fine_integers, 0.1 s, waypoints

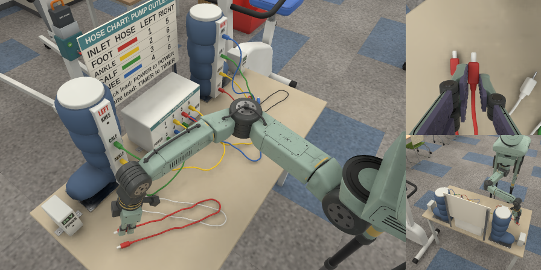R 730 318 65, 15 22 -96, 82 -57 0, 13. Base. Camera 340 479 913, 37 -54 -76, -81 -58 2
73016,31825,6450,-26501,-13938,-3536,1296,0,0,0

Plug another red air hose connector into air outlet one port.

67800,31072,16937,-26510,-13961,-3453,627,19,58,1
